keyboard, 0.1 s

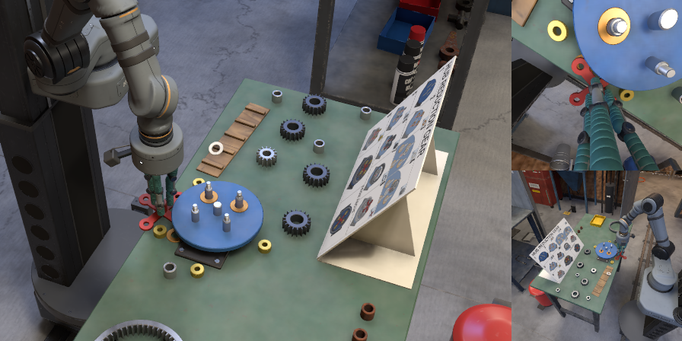R -159 1103 1036, -1 100 6, 86 4 -51, 21. Base. Camera 1135, 2 70 72, 100 -3 0

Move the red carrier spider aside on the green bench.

> a3 s8 q1 x8
